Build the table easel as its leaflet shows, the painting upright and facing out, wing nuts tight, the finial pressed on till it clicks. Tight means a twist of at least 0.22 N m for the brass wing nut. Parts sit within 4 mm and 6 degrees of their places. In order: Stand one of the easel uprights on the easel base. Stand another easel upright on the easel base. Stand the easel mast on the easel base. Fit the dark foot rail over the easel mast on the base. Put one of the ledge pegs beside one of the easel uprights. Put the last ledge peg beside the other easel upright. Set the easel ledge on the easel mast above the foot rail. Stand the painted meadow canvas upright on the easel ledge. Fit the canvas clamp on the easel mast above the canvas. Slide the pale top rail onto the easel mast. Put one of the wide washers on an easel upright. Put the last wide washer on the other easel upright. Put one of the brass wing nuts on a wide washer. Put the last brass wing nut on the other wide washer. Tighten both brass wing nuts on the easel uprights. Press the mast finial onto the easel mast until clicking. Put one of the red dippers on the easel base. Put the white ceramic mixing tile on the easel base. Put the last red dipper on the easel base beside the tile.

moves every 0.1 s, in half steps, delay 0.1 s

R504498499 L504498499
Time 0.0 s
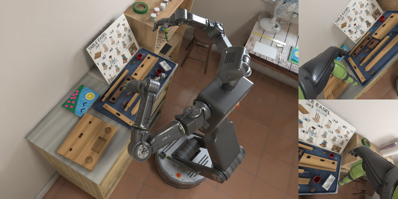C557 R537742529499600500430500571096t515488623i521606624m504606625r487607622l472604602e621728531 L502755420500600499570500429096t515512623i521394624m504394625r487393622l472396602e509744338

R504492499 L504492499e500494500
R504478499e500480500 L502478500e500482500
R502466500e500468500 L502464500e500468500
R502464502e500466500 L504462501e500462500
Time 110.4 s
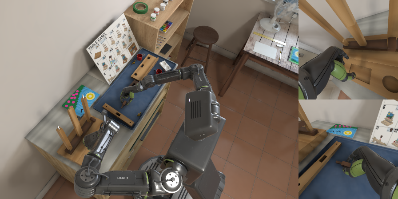C557 R486814444475582448410500544011t516528625i515565625m506544575r490540566l479539559e594762472 L448796362500600502596499527036t515488624i515419625m506456574r490460566l479461560e460723297

Rt499506500i501495500
R501502496t499505500i501492500
Rt499501499i500496499
Rt500506498i501493497m500500499
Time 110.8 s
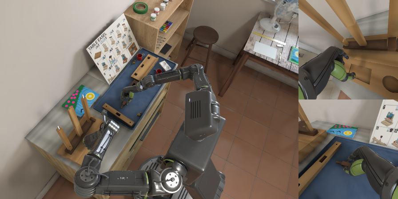C557 R486814444475582448410500544004t516533625i516560627m506544575r490540566l479539559e594762472 L448796362500600502596499527036t515488624i515419625m506456574r490460566l479461560e460723297

Rt500512496i502488495m500500497r500500497l500500498
Rt501516495i503486495
Rm500500497r500500497l500500497
Rt500514495m500500497r500500497
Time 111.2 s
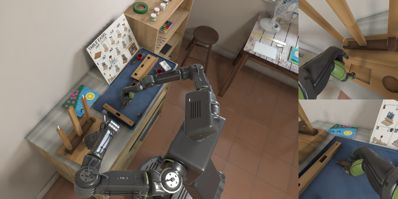C557 R486815444475582448410500544003t516533624i517559625m506544572r490540563l479539557e594762472 L448796362500600502596499527036t515488624i515419625m506456574r490460566l479461560e460723297

Ri501486495m500500497r500500497l501501498
Rm500500497r500500497l501501498
R502498498
R502488498t501514496m500500497r500501497l500500498
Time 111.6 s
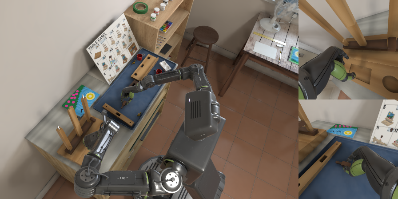C557 R486815444475582448410500544003t516533624i516559625m506544568r490540560l479540554e594762472 L448796362500600502596499527036t515488624i515419625m506456574r490460566l479461560e460723297

R502474500t501512497i502488496m500500497l500500498
R502458500t501508498i501493498m500500497l500500498
R502452498t501507498i501494498m500501498r499501499l500501499
R500458498r499502500
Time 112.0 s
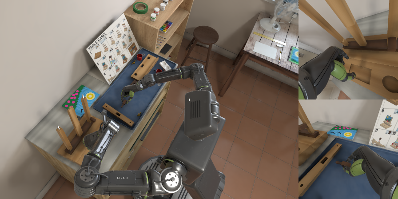C557 R486808444475582448410500544004t516533624i516559626m506544565r490541558l479541552e595760473 L448796362500600502596499527036t515488624i515419625m506456574r490460566l479461560e460723297

R502472498
R502484498m500499501l500500501
hold
hold
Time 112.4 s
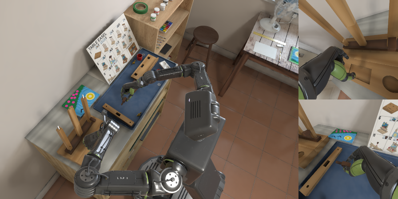C557 R486804444475582448410500544004t516533624i516560625m506544565r490542558l478541552e595758473 L448796362500600502596499527036t515488624i515419625m506456574r490460566l479461560e460723297

hold
R494486489504492503500 L482500484502508502500
R489472479511484507500 L460500469503518506500
R484462472515478508500 L442502455505524507500
